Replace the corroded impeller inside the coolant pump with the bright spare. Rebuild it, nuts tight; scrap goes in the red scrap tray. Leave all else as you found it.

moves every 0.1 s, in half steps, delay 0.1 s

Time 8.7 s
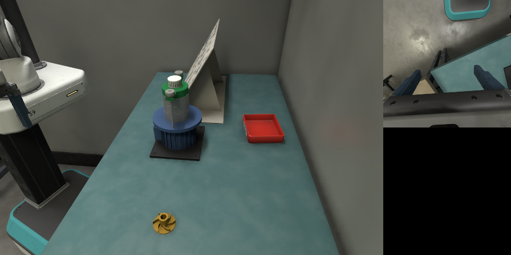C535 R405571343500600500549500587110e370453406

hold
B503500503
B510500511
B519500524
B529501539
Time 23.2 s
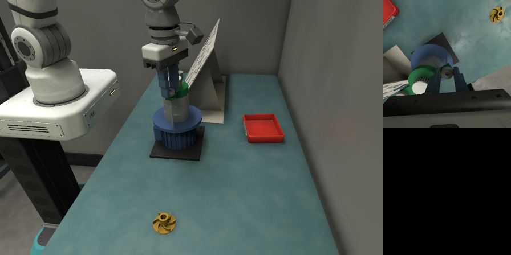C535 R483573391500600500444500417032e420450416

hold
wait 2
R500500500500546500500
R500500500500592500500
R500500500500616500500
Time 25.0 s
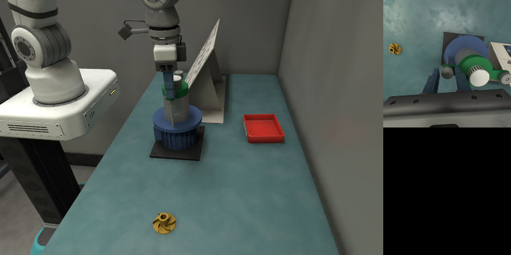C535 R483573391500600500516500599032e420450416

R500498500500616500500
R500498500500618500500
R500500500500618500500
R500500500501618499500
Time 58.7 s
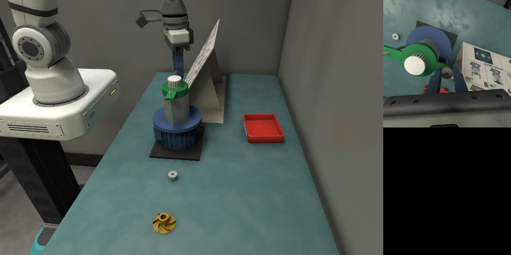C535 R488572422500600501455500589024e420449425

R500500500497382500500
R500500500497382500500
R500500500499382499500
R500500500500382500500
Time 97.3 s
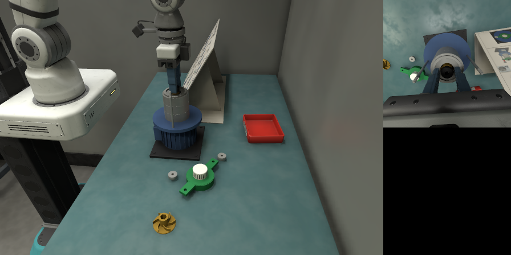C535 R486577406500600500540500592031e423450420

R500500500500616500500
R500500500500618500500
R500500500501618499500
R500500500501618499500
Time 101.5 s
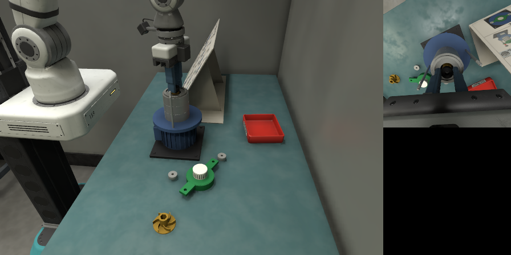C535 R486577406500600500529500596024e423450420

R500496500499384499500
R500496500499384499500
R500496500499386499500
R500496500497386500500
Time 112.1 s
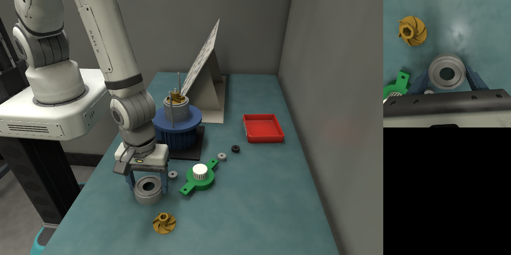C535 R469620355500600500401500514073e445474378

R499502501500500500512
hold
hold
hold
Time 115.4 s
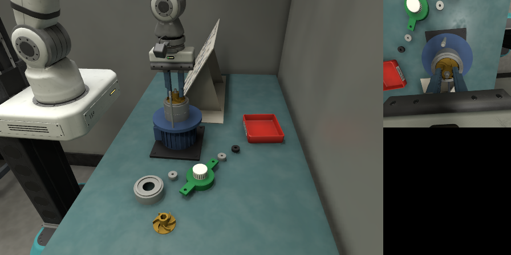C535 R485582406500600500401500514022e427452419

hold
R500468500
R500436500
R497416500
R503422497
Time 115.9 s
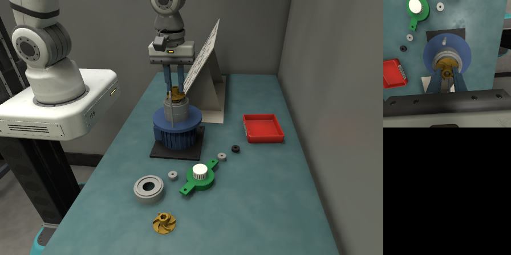C535 R485574406500600500401500514022e419449421

R518456484
R535494470
R555532455
R567556445
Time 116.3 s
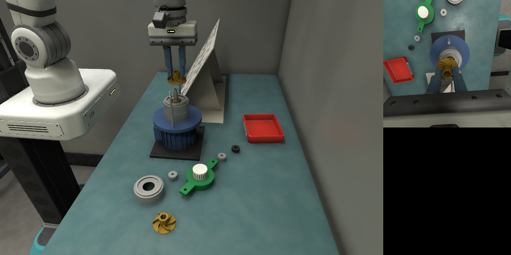C535 R490567402500600500401500514022e422450419

R568568440
R568574440
R565576443
R565578443
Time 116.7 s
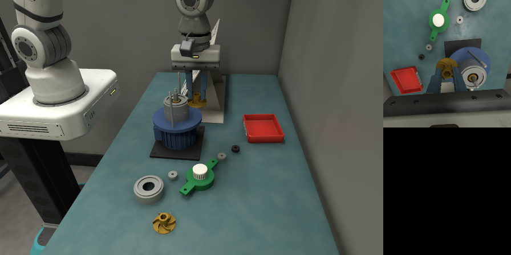C535 R504581390499600501401499514022e442460410

R563580446
R561582448
R557586452
R553588454
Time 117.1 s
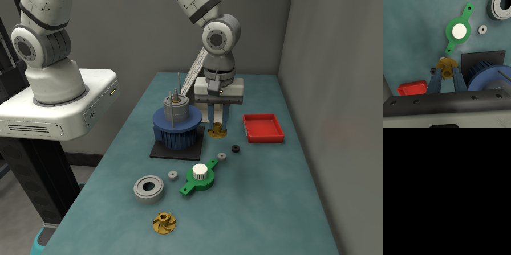C535 R516598379499600501401499514022e459473401

R544590461
R531588472
R519570485
R507546495
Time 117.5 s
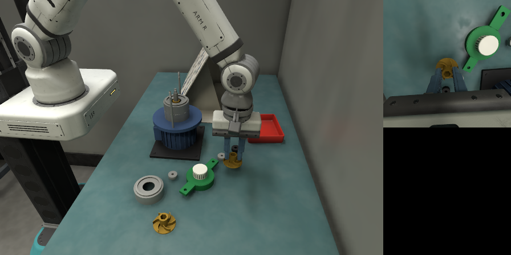C535 R524616372499600500401499514022e469487395

R500520500
hold
hold
R500502500500500500510
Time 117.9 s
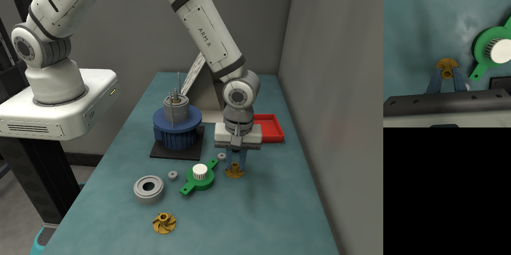C535 R525620372500600500401500514022e470489394

R500502500500500500508
hold
hold
R500494500
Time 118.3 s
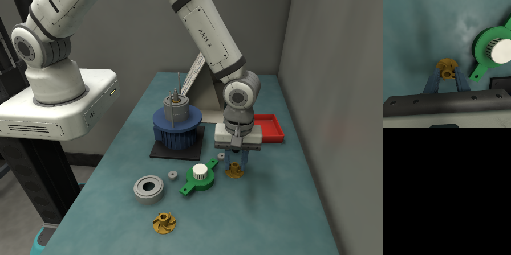C535 R525620372500600500401500514030e471489394

R500468500
R499440501
R493412505
R486400509500500500540
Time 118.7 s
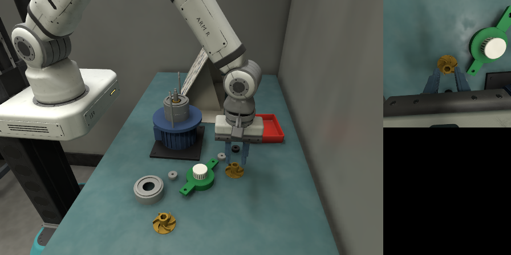C535 R524610372500600500401500514030e466482396

R478396518500500500540
R470398527500500500540
R461406534500500500540
R451414542501500501537
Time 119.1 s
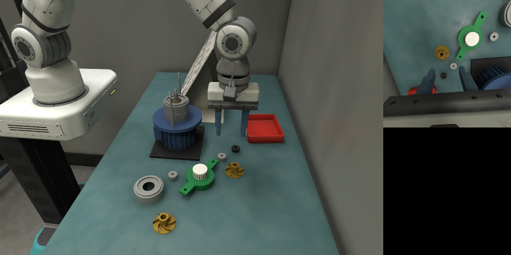C535 R519589377501600500401501514058e453468403

R441424549
R436432555
R431444561
R425456564
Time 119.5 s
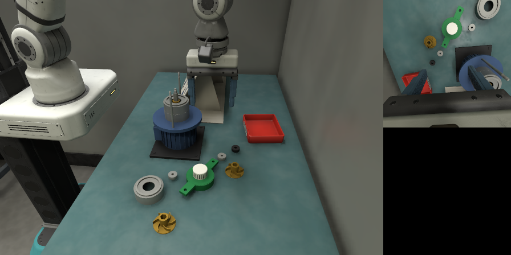C535 R506575388501600500401501514086e438457411

R422472567
R421488569
R429516563
R442542552
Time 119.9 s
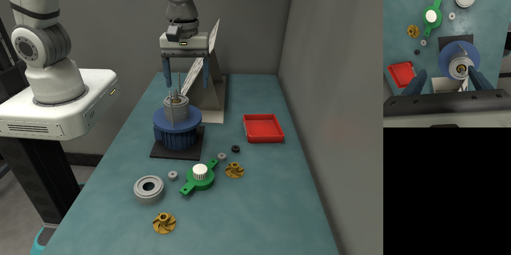C535 R491572402500600500401500514086e424451418

R463566531
R481578515
R495566506
R499542501
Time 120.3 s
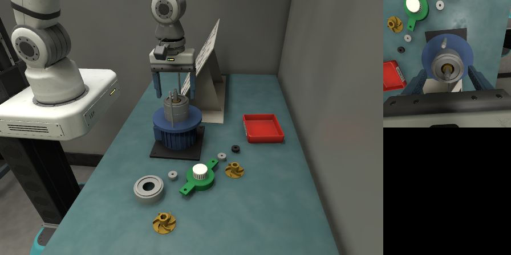C535 R486586406500600500401500514086e431453418

R499518501
hold
hold
R500500500500500500460
R500500500500500500460
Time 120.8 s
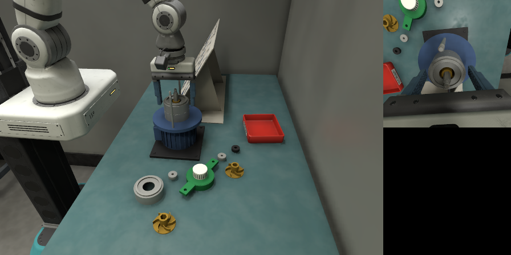C535 R485589407500600500401500514086e433454418

R500500500500500500460
R500500500500500500460
R500500500500500500490
R500500500500500500490
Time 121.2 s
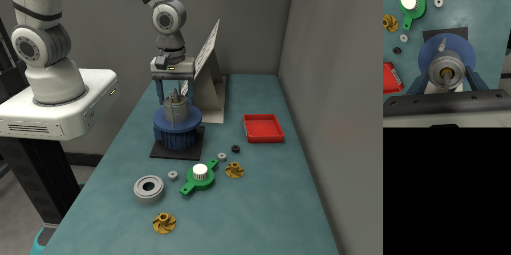C535 R485589407500600500401500514073e433454418

R500500500500500500490
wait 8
R500468500
R499434499
R499404499
R500398500
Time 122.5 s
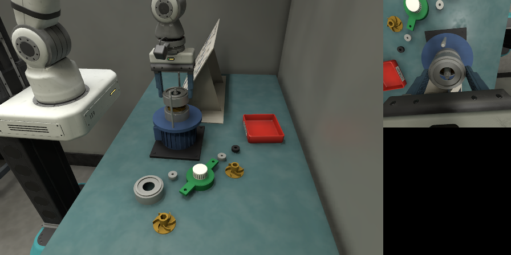C535 R485578406500600500401500514073e423451420

R515416495
R529448489
R558492478
R582526469
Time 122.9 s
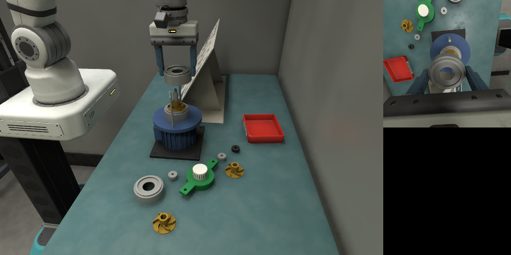C535 R491566404500600501401500514073e420450420

R595550465
R595558465499500499500
R590564466
R588568466
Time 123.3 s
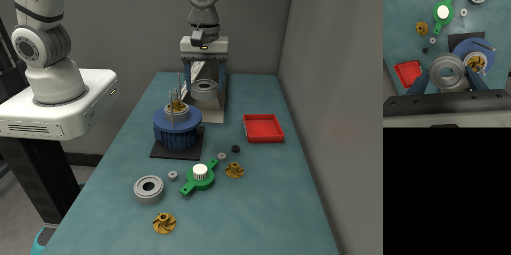C535 R510577397499600500401499514073e441458414

R588572466
R585574466
R582576469
R581578471
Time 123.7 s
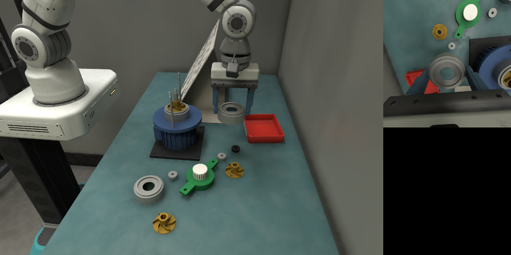C535 R527592390499600500401499514073e460472408

R578582471
R571586473
R560590476
R546586482
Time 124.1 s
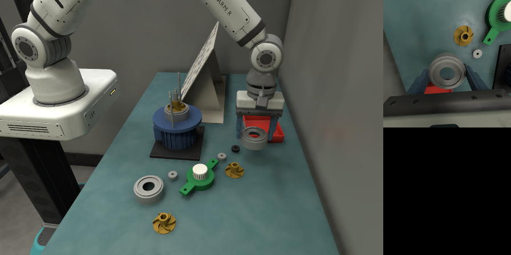C535 R542610384499600500401499514073e474490403

R527568492
R511546497
R500522500
R500506500
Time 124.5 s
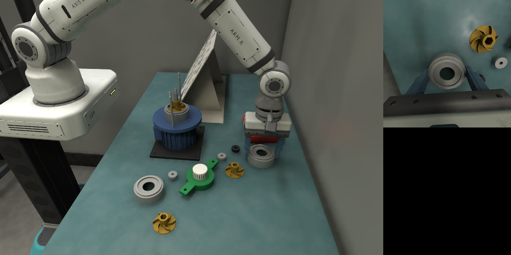C535 R545620383500600500401500514073e479498402

hold
hold
R500502500500500500512
hold
hold
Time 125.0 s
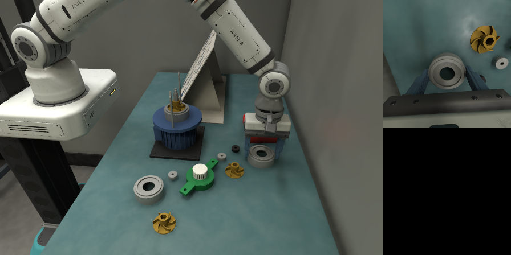C535 R545620383500600500401500514075e480499402

hold
hold
hold
R500486500
R499460501
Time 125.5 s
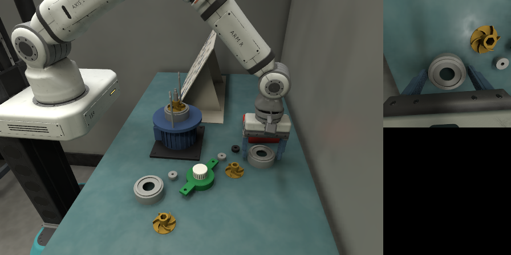C535 R545621383500600500401500514085e479498402

R487436505
R467426513
R447426519500500500460
R432426524500500500460
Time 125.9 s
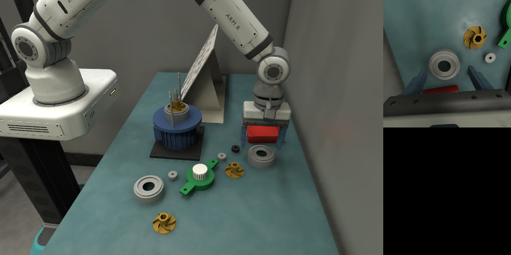C535 R541608384500600500401500514085e472486404

R423428528500500500460
R421430531500500500460
R418434531501500501466
R417436532
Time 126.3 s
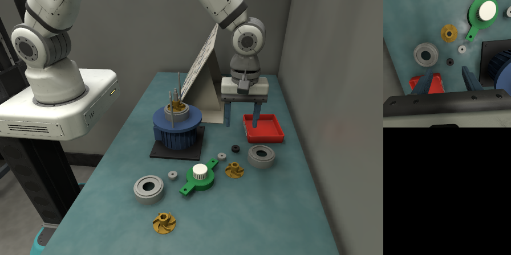C535 R526594390501600500401501514051e457470409

R415438531
R414438532
R412440534
R411444535
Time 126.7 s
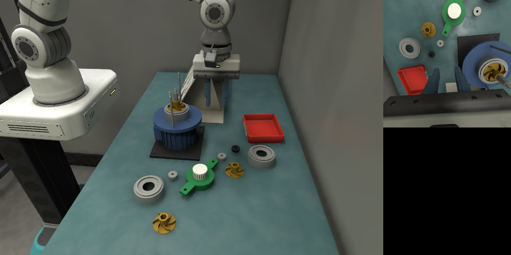C535 R509581397501600500401501514031e440457415

R410452534
R410464534
R425486529
R449516521
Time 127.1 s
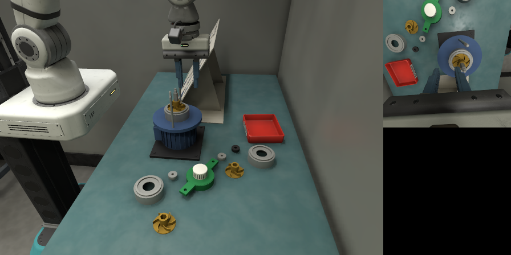C535 R490572404501600500401501514031e422450420

R474548511
R489574503
R497574500
R500556500
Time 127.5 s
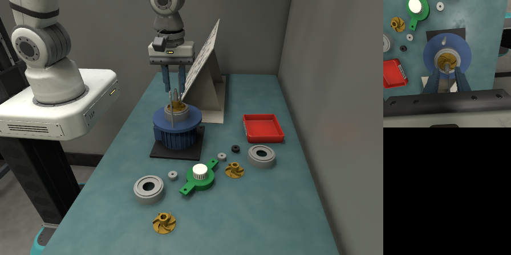C535 R485583406500600500401500514031e429453418

R500530500
R500512500
hold
hold
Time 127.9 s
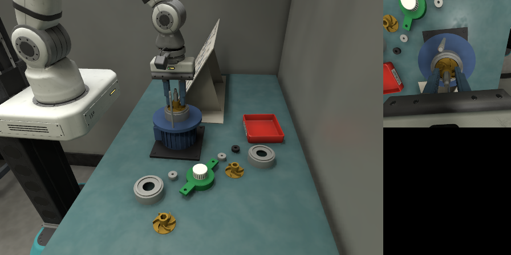C535 R485589406500600500401500514031e433454418

R500498500500500500470
hold
hold
hold
hold
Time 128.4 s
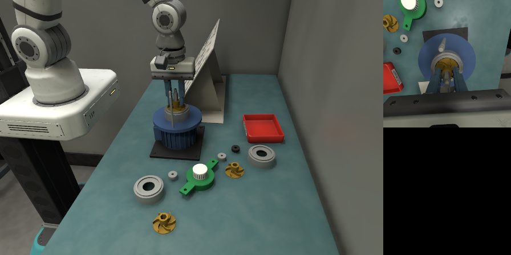C535 R485588406500600500401500514022e432454418

hold
R500500500
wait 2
R500468500
R500432500
R497402500
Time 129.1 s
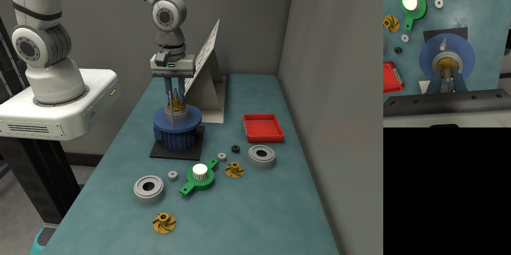C535 R486582406500600500401500514022e427452419

R499398499
R506418487
R517448472
R536492446
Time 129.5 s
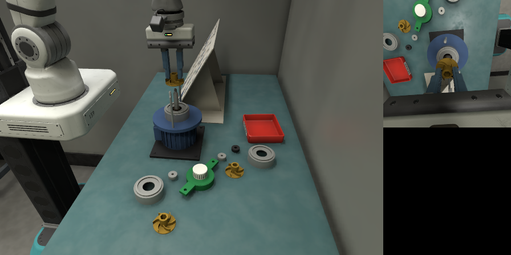C535 R487566404500600501401500514022e416449420

R550524427
R554548417
R554558417
R553566418
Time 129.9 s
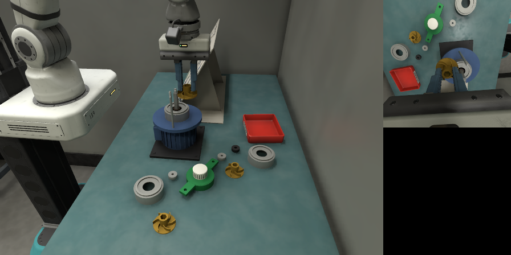C535 R497574388499600501401499514022e431454412

R553570421
R552572423
R550572424
R549576426
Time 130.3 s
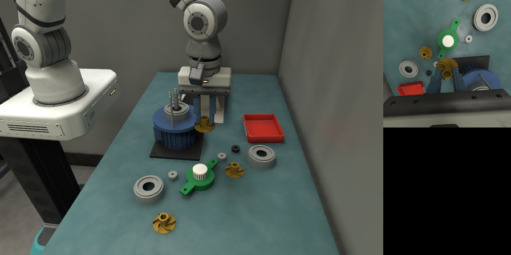C535 R507588372499600501401499514022e447465401

R548580427
R545584430
R542586436
R534590447
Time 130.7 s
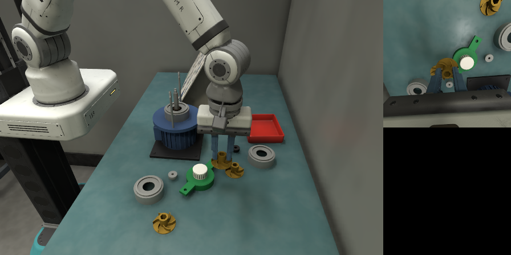C535 R516605358499600501401499514022e460480389

R528588461
R516568477
R507544493
R500520500
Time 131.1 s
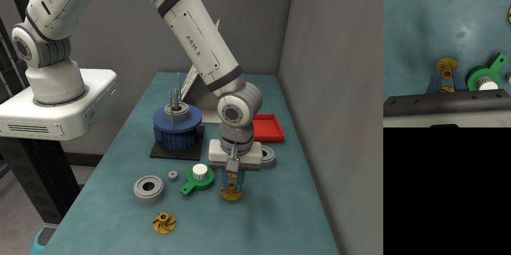C535 R520619352500600501401499514022e467491383

R499508501499500499500
R500502500
hold
R500504500500500500510
R500504500500500500508
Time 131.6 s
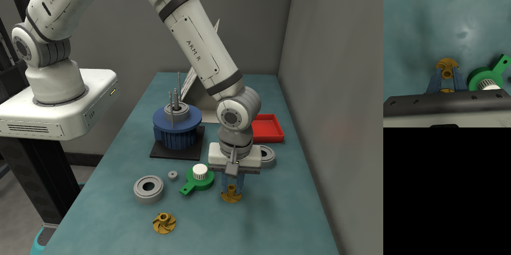C535 R520620352500600500401500514022e467491383

hold
hold
R499494501
R499468501
